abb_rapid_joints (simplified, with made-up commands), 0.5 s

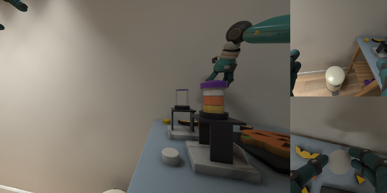R joints 93 79 -37 91 -112 86 -63, 669 -375 1006, 59 -9 -81, 3 -99 13, 35, tips 0 -26 145, 12 24 146, -12 28 147. L joints 37 81 57 130 -82 91 -62, 417 326 1149, 80 -37 -48, -39 -92 5, 126, tips 0 75 145, 12 -74 147, -12 -74 147. Torso joints 365. Base. Head -1 0. Camera 183 -2 960, 100 -2 0, -2 -100 0
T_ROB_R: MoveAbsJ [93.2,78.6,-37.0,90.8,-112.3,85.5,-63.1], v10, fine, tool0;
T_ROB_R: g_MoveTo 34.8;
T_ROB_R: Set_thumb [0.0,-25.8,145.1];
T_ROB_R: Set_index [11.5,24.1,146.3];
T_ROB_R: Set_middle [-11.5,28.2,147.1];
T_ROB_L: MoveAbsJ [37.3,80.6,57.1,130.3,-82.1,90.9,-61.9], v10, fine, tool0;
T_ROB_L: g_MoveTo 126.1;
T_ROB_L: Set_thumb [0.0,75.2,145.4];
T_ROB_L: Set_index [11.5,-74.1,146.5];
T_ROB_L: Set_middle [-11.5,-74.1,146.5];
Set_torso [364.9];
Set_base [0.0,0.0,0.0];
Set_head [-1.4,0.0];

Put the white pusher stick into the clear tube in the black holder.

T_ROB_R: MoveAbsJ [103.6,73.8,-36.0,98.1,-107.8,96.4,-59.9], v300, fine, tool0;
T_ROB_R: g_MoveTo 19.5;
T_ROB_R: Set_thumb [0.0,-23.1,144.5];
T_ROB_R: Set_index [11.5,24.0,146.3];
T_ROB_R: Set_middle [-11.5,23.2,146.1];
Set_base [0.0,0.1,0.0];
